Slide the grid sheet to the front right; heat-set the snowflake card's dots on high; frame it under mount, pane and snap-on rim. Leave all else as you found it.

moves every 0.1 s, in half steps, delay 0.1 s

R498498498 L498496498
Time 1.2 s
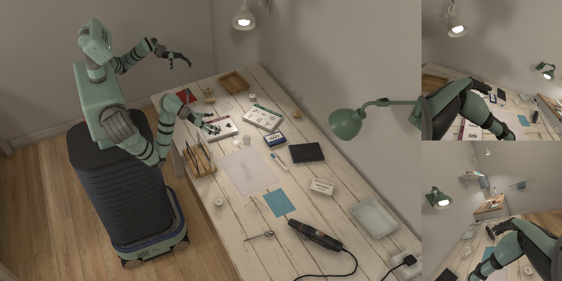C547 R477768525586546523525503403081t513490603i518589604m503590605e408815518 L438762619541528413414480453081t513510603i518411604m503411605e348794670

B500498500
B501493500
B503485501
B504478501
B505471501
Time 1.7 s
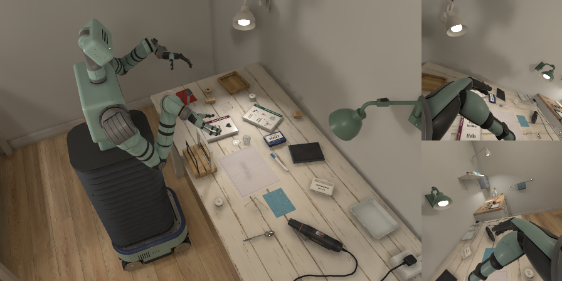C547 R480768521586546523525503403081t513490603i518589604m503590605e411815512 L441762615541527413414480453081t513510603i518411604m503411605e351794664

B506464502
B507457502
L498498496 B508452502
B509447503
R500498496 B510442503
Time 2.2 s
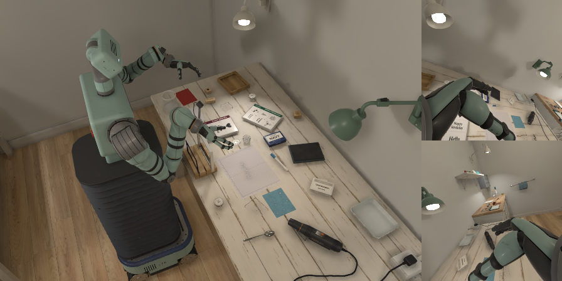C547 R493768500585546524526503403081t513490603i518589604m503590605e424815491 L453763593542528413414480452081t513510603i518411604m503411605e363794643

B510439503
B510436503
B511433503
L498496496 B512432503
B512431503
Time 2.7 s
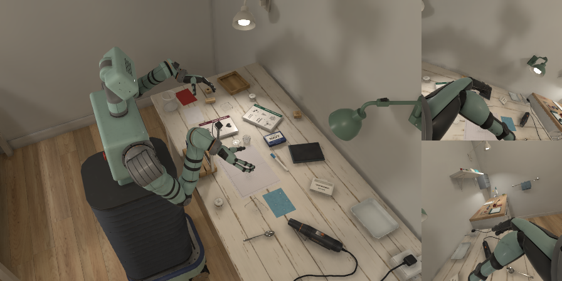C547 R512768469585546525527503404081t513490603i518589604m503590605e443815461 L471762563543528414415480451081t513510603i518411604m503411605e380794611

B511431503
B511432503
B511434503
B511437503
B510440503
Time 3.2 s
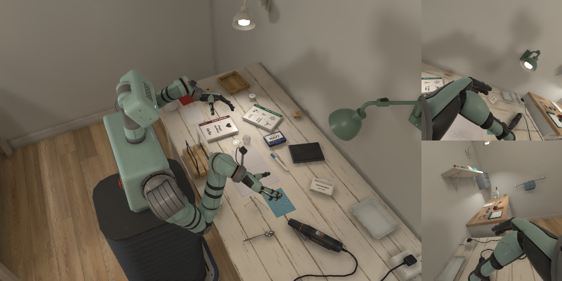C547 R532768438585546526528503404081t513490603i518589604m503590605e463815429 L490762531544528415416480450081t513510603i518411604m503411605e398794579

B510443503
B509448502
B508454502
B507460502
B505466502
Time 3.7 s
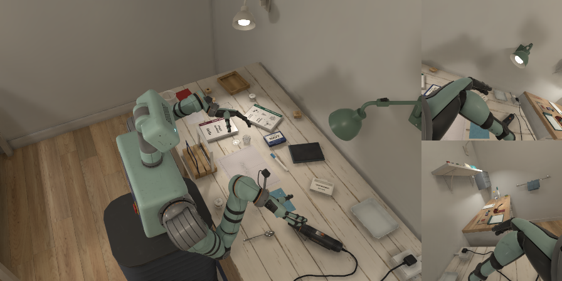C547 R548768415584546527529503404081t513490603i518589604m503590605e479815406 L505762507544528415416480450081t513510603i518411604m503411605e412794555

B504473501
B503480501
B502488501
B501495500
hold
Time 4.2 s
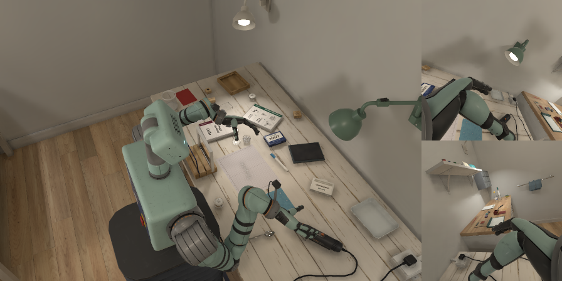C547 R553768407584546527529503404081t513490603i518589604m503590605e484815398 L509762499545528415416480449081t513510603i518411604m503411605e416794546

hold
hold
hold
hold
R500504496e508504490 L500502496e491486516
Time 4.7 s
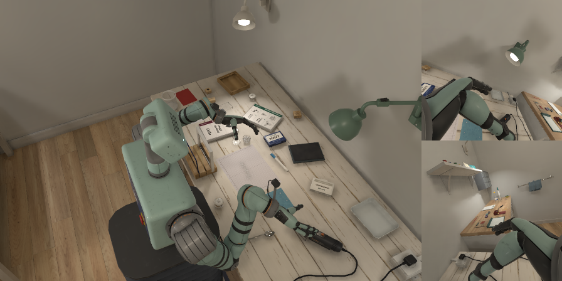C547 R552768408584546527529503404081t513490603i518589604m503590605e484815398 L509762500545528415416480449081t513510603i518411604m503411605e417794546

R500518498e517518485 L500516498e474460545
R502538502498500502500e512536492 L500532500e470452559
R506552502498500504500e506546500 L498540500e476460551
R508552502500500504500e504548504 L498536498e485468541
R504540500500500504500e504536506 L498524496e489468532
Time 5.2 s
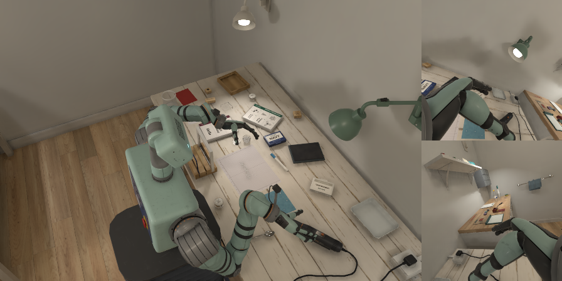C547 R554780409583548527529503404081t513490603i518589604m503590605e486824395 L509772501545528415416480449081t513510603i518411604m503411605e410784559

R500518498e502518504 L496506496e491464520
R498500496 Le494474510
hold
hold
hold
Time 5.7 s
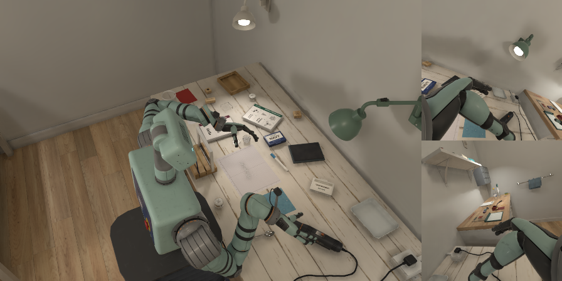C547 R554782409583549527529503404081t513490603i518589604m503590605e486826396 L509773500545528415416480449081t513510603i518411604m503411605e409778562

L512508494504506498500
L524518489510514494500t500498501i500502501m500503500
L535524485514522490500t500495501i500503501m500502500
L541530483518526489500t500485504i500510503m500505501
L543534481520528487500t500498501i500503501m500503500
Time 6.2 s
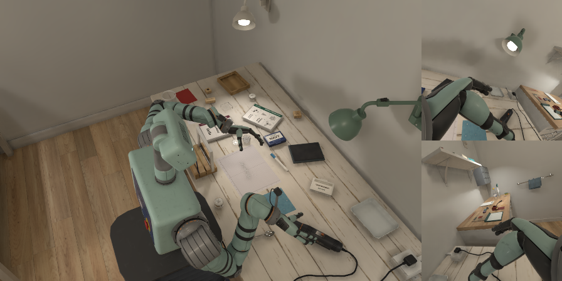C547 R554782409583549526529503404081t513490603i518589604m503590605e486826396 L516779498533534412408490461078t513504605i518415606m503413605e417781562

L543534479520528487500t500492501i500504501m500503500
L545534480520528489500t500503499i500497499m500501500
L545532482520530489500t500500499i500500499m500504500
L545532482520528487500i500501499m500504500
L543534481520528487500t500498499i500503499m500504499
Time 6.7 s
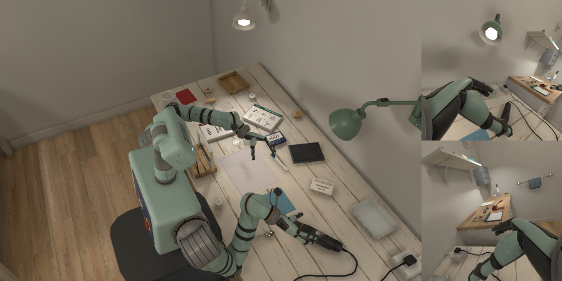C547 R554782409583549526529503404081t513490603i518589604m503590605e486827396 L528789493514548413401507488071t513502605i518418606m504419606e433785559

L539534477520528489500i500504500m500504500
L537532475518528487500t500492501i500505501
L533532475520528487500t501479500i500514501m500508500
L529534473520528487500t500496500i500503500m500504500
L525532471520528487500i500500499
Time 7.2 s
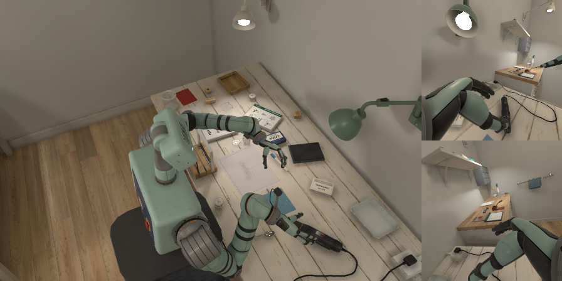C547 R554782409583549526529503404081t513490603i518589604m503590605e486827396 L538800487497562422404519519047t513487605i518429606m504426605e449791550

L521532471520526487500t499503499i500497499m500501500
L515534468520526489500t500501500
L511532464520528489500t500501500i500501500
R498498498 L509532464520528487500t500502500
L505534462520528487500t500502500
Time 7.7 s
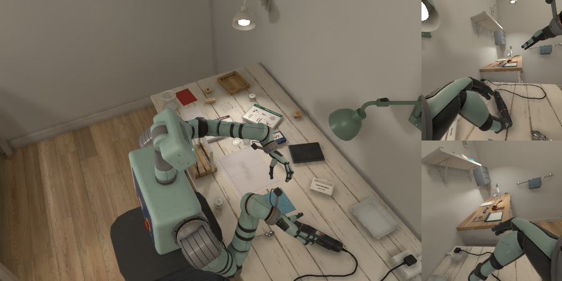C547 R554782409583549526529503404081t513490603i518589604m503590605e486827396 L542811478486577438415523548053t513493605i518427605m504427605e461793541

L501532460520528487500
L497532458520528487500
L493532458518528487500
L488534456518528489500
L486532453520528489500
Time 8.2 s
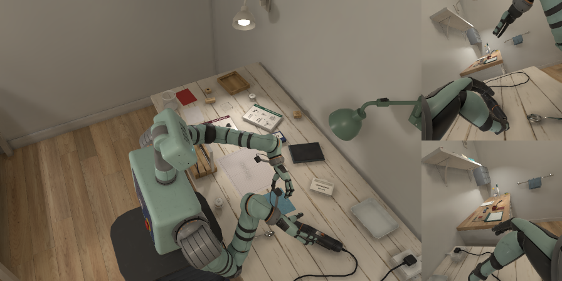C547 R554782408583549527529503404081t513490603i518589604m503590605e486827396 L541822468481588457435521573054t513494605i518427605m504427605e469794533

L484532451520528487500
L480534451520528487500
L480534451520528487500
L480532451518528487500
L480534451518528489500
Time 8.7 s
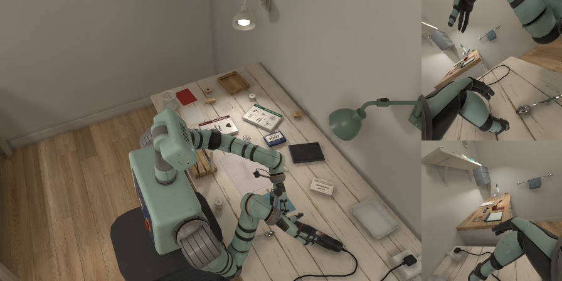C547 R554782408583549527529503404081t513490603i518589604m503590605e486827396 L536832455484597480460512591054t513494605i518427605m504427605e475795524

L480534451520528489500
L480532453518528489500
L483524463514522490500
L489516476510514492500
L492506488
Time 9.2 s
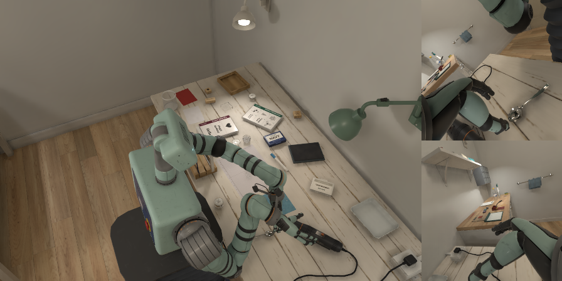C547 R554782408583549527529503404081t513490603i518589604m503590605e486827396 L533841445491600498482500598054t513494605i518427605m504427605e479796515

L496498498502502498500
hold
hold
L498498500
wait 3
L498496500
L496494498
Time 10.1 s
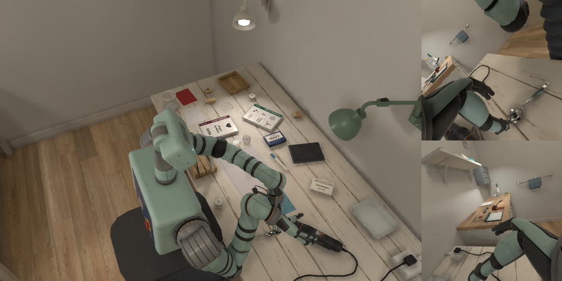C547 R554782408583549527529503404081t513490603i518589604m503590605e486827396 L532841444492600499483500599054t513494605i518427605m504427605e479796515

hold
hold
hold
L496512504
L494530506
L492546506498498500500
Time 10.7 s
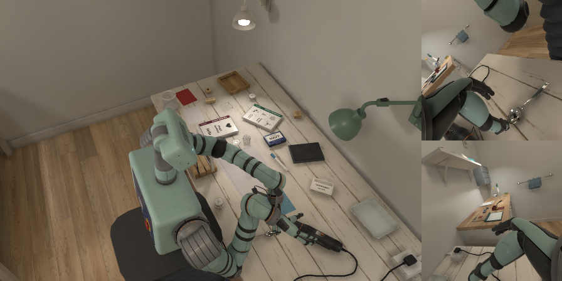C547 R554782408583549527529503404081t513490603i518589604m503590605e486827396 L532843445492600499483500598054t513494605i518427605m504427605e478797515

L490554506
L490548504500498500500
L494538502
L496526502
L496516502
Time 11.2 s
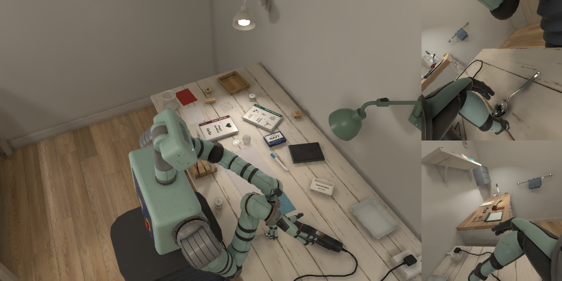C547 R554782408583549527529503404081t513490603i518589604m503590605e486827396 L530856446491600498481500598054t513494605i518427605m504427605e474803512

hold
hold
Lt500498500i500502500m500503500
Lt500496500i500505500m500505500
Lm500505500
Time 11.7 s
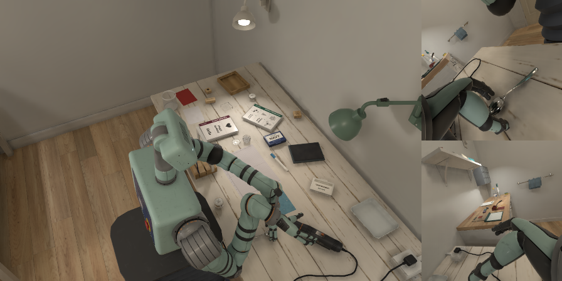C547 R554782408583549527529503404081t513490603i518589604m503590605e486827396 L530858446491600498481500598050t513492605i518429605m504430605e474804512

Lt500496500i500505500m500505500
Lt500496500i500505500m500505500
L498498500t500496500i500505500m500505500
Lt500496500i500505500m500505500
Lt500496500i500505500m500505500
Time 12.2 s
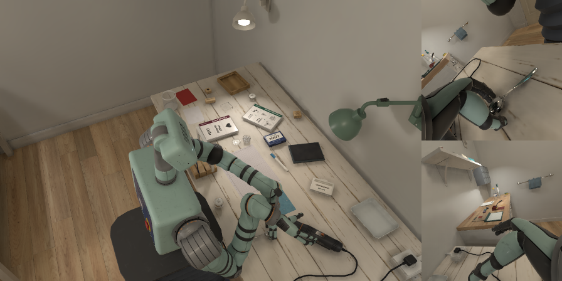C547 R554782408583549527529503404081t513490603i518589604m503590605e486827396 L530858446491600498481500598037t513487605i518437605m504437605e474804512

Lt500496500i500505500m500505500
Lt500495500i500506500m500505500
Lt500495500i500506500m500505500
Lt500495500i500506500m500505500
Lt500495500i500506500m500505500
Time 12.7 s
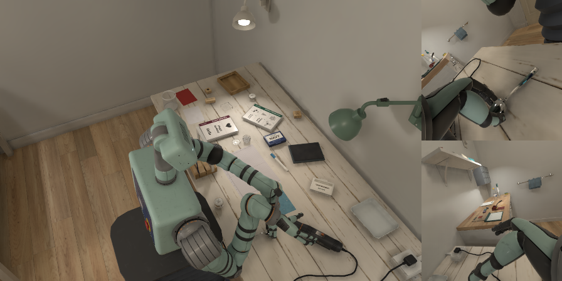C547 R554782408583549527529503404081t513490603i518589604m503590605e486827396 L530858446491600498481500598023t513480605i518445606m504445605e474804512

Lt500494500i500506500m500505500
Lt500494500i500506500m500505500
Lt500500499i500501500m500505500
Lm500505500
Lm500505500
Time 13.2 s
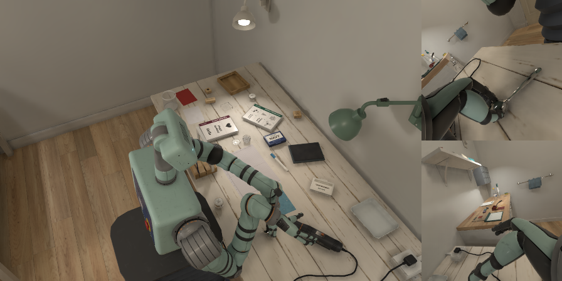C547 R554782408583549527529503404081t513490603i518589604m503590605e486827396 L530858446491600498481500598013t513477604i518450606m504452606e474804512

Lt500501500m500506499
Lt500495500i500505499m500501499
Lt501487497i499510497m500502498
Lt502480494i499513495m500503497
L498496500t502482493i499511495m500505497
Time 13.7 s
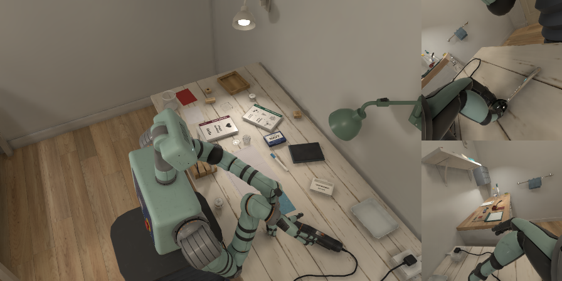C547 R554782408583549527529503404081t513490603i518589604m503590605e486827396 L530858446491600498481500598000t513469603i517457604m504457604e474804512

L498490500t501487495i500510496m500505498
L498482500
L498470500m500505498
L498458500t501486495i498511495m501506498
L498444500
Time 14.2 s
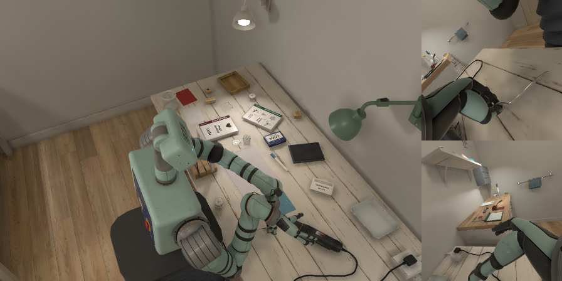C547 R554782408583549527529503404081t513490603i518589604m503590605e486827396 L530852446492600498481500598000t513468603i518457604m503458604e475801514

L498436500
L498446500
L498462498
L498480500
hold
